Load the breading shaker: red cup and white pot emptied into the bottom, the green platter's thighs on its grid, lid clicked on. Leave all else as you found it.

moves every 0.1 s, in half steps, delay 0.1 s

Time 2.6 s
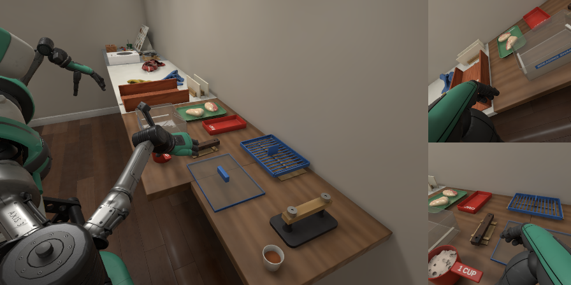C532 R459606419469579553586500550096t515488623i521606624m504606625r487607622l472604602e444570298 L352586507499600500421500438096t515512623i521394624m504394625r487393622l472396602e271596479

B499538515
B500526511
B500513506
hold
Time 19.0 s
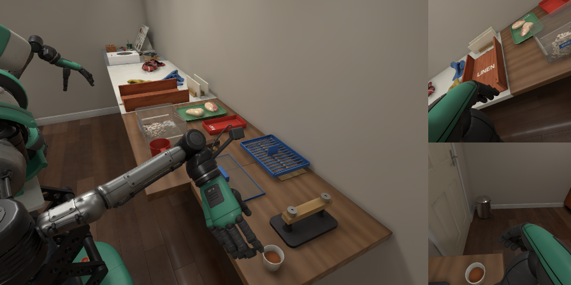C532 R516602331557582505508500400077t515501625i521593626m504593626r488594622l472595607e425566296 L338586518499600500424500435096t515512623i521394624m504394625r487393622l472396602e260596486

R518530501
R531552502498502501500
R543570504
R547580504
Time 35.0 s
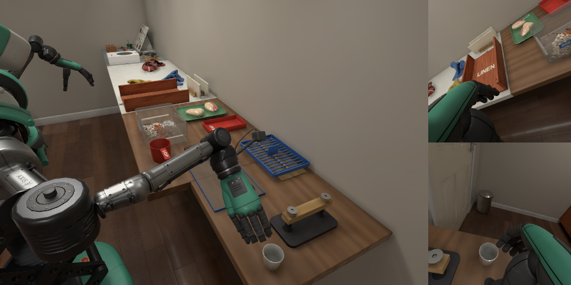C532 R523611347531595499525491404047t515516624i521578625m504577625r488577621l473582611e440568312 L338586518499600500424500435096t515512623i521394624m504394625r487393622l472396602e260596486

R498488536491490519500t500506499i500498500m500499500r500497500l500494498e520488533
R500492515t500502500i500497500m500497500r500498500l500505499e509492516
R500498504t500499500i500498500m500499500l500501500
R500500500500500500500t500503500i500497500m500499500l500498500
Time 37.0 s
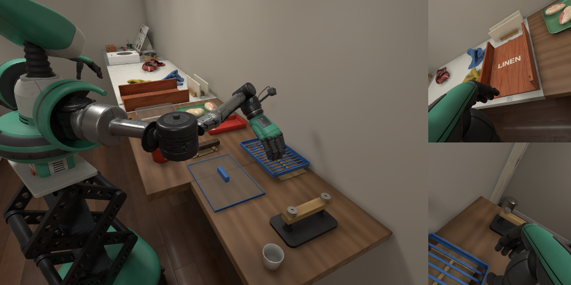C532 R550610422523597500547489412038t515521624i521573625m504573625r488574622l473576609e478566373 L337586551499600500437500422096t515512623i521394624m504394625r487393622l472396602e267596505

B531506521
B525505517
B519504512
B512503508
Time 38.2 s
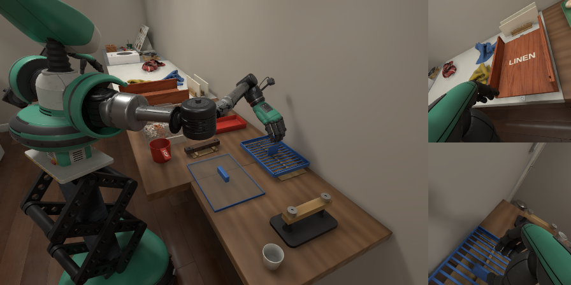C532 R555610444523597501552489415038t515521624i521573625m504573625r488574622l473576609e486566391 L335586561499600500442500419096t515512623i521394624m504394625r487393622l472396602e268596510

R499502498
R501512502
R502528504
R505546507
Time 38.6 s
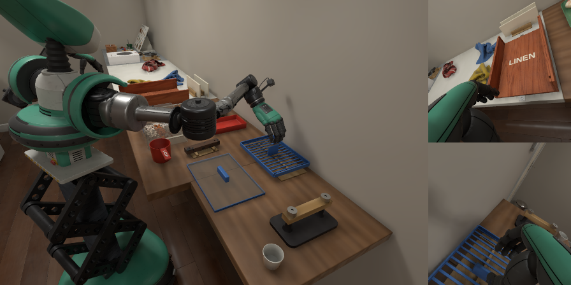C532 R555612444523597501552489415038t515521624i521573625m504573625r488574622l473576609e486567392 L335586561499600500442500419096t515512623i521394624m504394625r487393622l472396602e268596510

R505560507t500502500i500497500m500498500r500497500l500498500
R503560503t500504500i500495500m500495500r500495500l500495500
R501552502t500504500i500495500r500495500
R500534500t500504500i500495500m500495500r500495500l500495500
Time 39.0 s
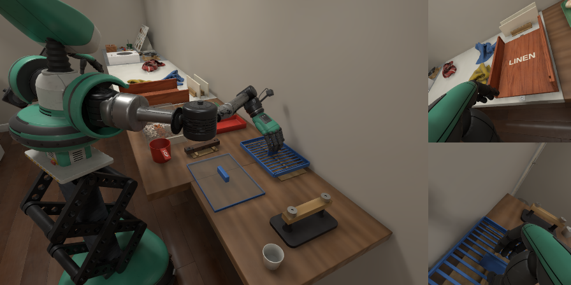C532 R556624445523597501552489415030t515524624i521568625m504569625r488569621l473572609e487569393 L335586561499600500442500419096t515512623i521394624m504394625r487393622l472396602e268596510

R500520500t500504500i500495500m500495500r500495500l500495500
R500506500t500504500i500495500m500495500r500495500l500495500
Rt500504500i500495500m500495500r500495500l500495500
Rt500504500i500495500m500495500r500495500l500495500
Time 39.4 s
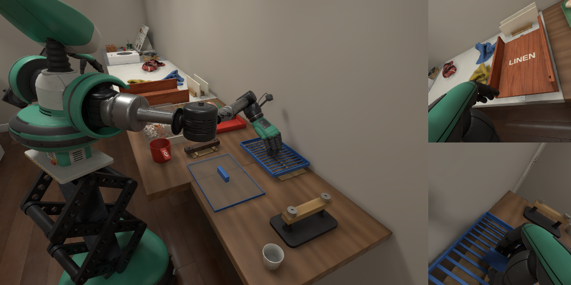C532 R556626445523597502552489415019t515528624i521562625m504563625r488563622l472566609e487570394 L335586561499600500442500419096t515512623i521394624m504394625r487393622l472396602e268596510

Rt500504500i500495500m500495500r500495500l500495500
Rt500504500i500495500m500495500r500495500l500495500
Rt500504500i500494500m500495500r500495500l500495500
Rt500504500i500494500m500495500r500495500l500494500
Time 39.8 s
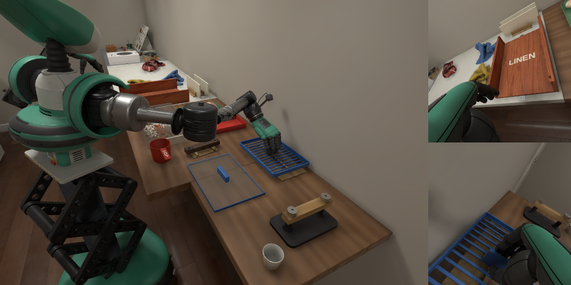C532 R556626445523597502552489415008t515533624i521556626m504557625r488557622l472559609e487570394 L335586561499600500442500419096t515512623i521394624m504394625r487393622l472396602e268596510

Rt500505500i500494500m500495500r500495500l500494500
Rt500505500i500498499m500495500r500496500
Rt500506498i500494498m500499499r500495500l500495500
Rt501514495i499491496m500499498
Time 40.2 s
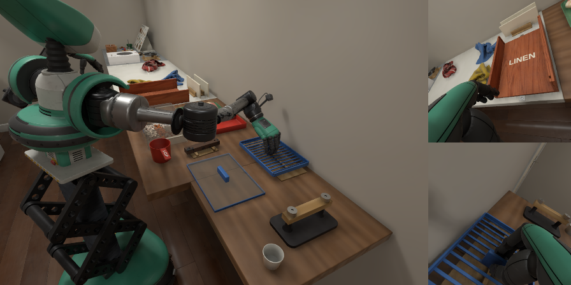C532 R556626445523597502552489415003t515535625i521554626m504552626r488551622l472552610e487570394 L335586561499600500442500419096t515512623i521394624m504394625r487393622l472396602e268596510

Rt502520492i499487495m500497497
Rr500497498
R499494498i499486495m500495499r501496498l501499500
R499484498
R492466501
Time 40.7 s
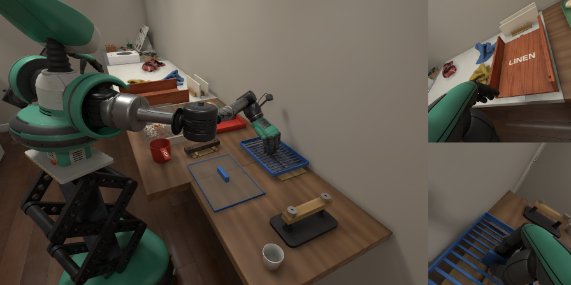C532 R555626445523597501552489415001t516537624i523553626m504552625r488550622l472550610e487570393 L335586561499600500442500419096t515512623i521394624m504394625r487393622l472396602e268596510

R476446506
R453432511
R428430515
R423440517
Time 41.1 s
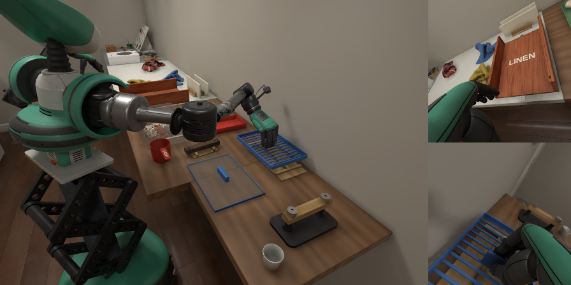C532 R549615446523597502552489415001t516536624i523552626m504551625r488549622l473549610e486567390 L335586561499600500442500419096t515512623i521394624m504394625r487393622l472396602e268596510

R435456515
R449468513
R457472512e500474500
R455472512501500502500e498456501 Le498496494
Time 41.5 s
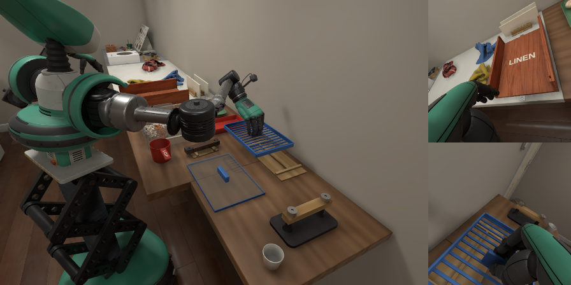C532 R537606449524597502552489415001t516536624i523552626m504551625r488549622l473549610e485565389 L335586561499600500442500419096t515512623i521394624m504394625r487393622l472396602e268595510

R449472513t500520492i497487494m501497498r500497499e496442502 Le497496497
R441476514e493444503
R440474517e492440508
R429476521e491436515
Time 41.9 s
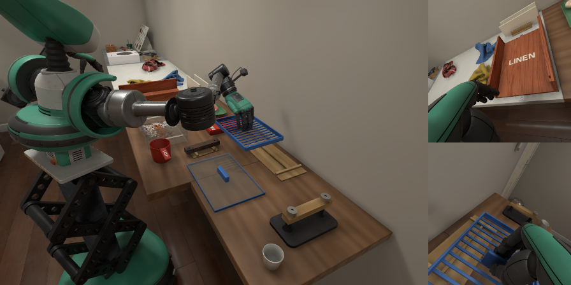C532 R526601452523597502552489415001t516536624i523552626m505551625r487549622l473549610e484554390 L335586561499600500442500419096t515512623i521394624m504394625r487393622l472396602e267595510

R409484525e490434522
R391490529e490438533
R382494530i497486494r501496498e491446541
R380498533e491450551
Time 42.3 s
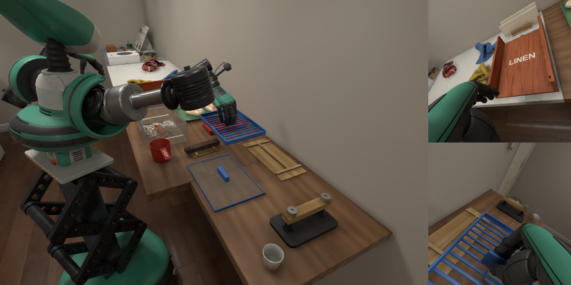C532 R507598457524597502552489415001t516536624i522552626m505552625r487549622l473549610e482541395 L335586561499600500442500419096t515512623i521394624m504394625r487393622l472396602e267595510

R381500537501500502500e491454562
R383500541e489456572
R383498543e485460582
R383500547e480462591
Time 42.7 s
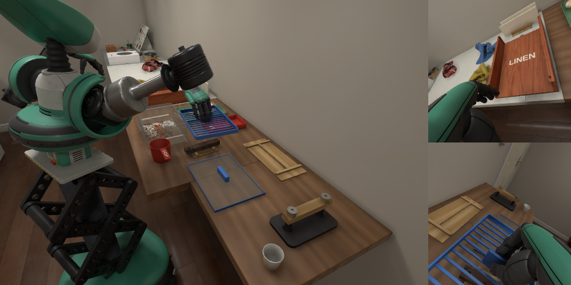C532 R484598463524597502551489415001t516537624i520553626m505551625r488548621l473549610e480532409 L335586561499600500442500419096t515512623i521394624m504394625r487393622l472396602e267595510

R384500549e471462597
R383500552e451450601
R384500553e441454601
R384500555e438466600
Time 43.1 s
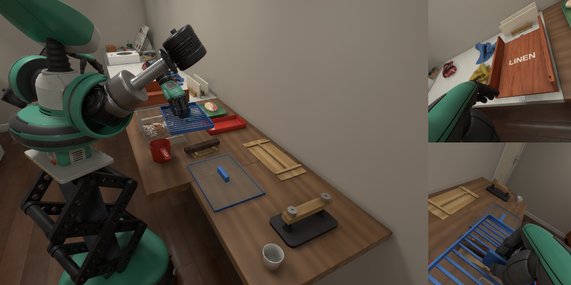C532 R461598473525597501551488415001t516537624i520553626m505551625r488548621l473549610e471523429 L335586561499600500442500419096t515512623i521394624m504394625r487393622l472396602e267595510

R386500559e425466595
R391500561e419474591
R396500561e425490584
R408500554e443504570
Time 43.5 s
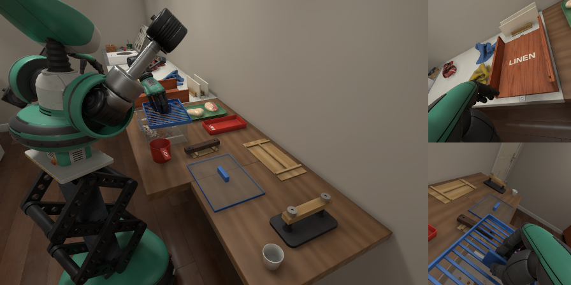C532 R440598484525597501551488415001t516537624i520553626m505551625r488548621l473549610e456518448 L335586561499600500442500419096t515512623i521394624m504394625r487393622l472396602e267595510

R432502540m500498499r500498499e458508550
R458502524e476508530
R479502511
R493500503
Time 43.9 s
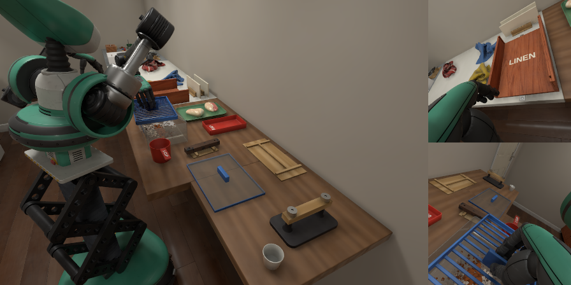C532 R428598491524597501551488415001t515537624i520553626m505551625r487548621l473549610e449519455 L335586561499600500442500419096t515512623i521394624m504394625r487393622l472396602e267595510

hold
hold
R505498502502498506500
R515496505502496510500
